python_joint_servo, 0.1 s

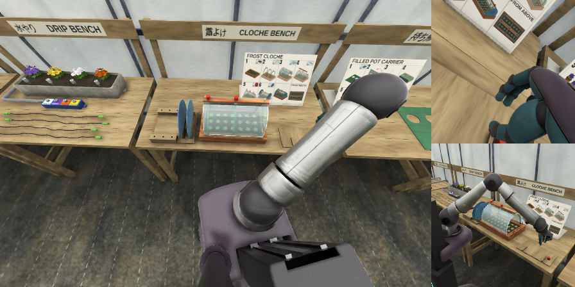R joints 63 52 -8 78 60 41 -96, 380 -516 111, 0 1 -100, 97 -25 0, 30, tips 15 24 124, 23 70 126, 7 70 125, -10 40 66, -22 39 60. Torso joints 737. Base. Camera 7 137 787, 50 -11 -86, -21 -98 0
arm.servo_j([1.095, 0.915, -0.137, 1.368, 1.042, 0.713, -1.669])
arm.gripper.move(0.030)
arm.move_thumb(0.015, 0.024, 0.124)
arm.move_index(0.023, 0.070, 0.126)
arm.move_middle(0.007, 0.070, 0.125)
arm.move_ring(-0.010, 0.040, 0.066)
arm.move_little(-0.022, 0.039, 0.060)
torso.move(0.737)
base.move(0.000, 0.000, 0.000)

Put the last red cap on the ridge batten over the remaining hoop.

arm.servo_j([1.173, 1.079, -0.142, 1.168, 1.026, 0.774, -1.681])
arm.gripper.move(0.031)
arm.move_index(0.024, 0.070, 0.126)
arm.move_middle(0.007, 0.069, 0.125)
arm.move_little(-0.021, 0.039, 0.060)
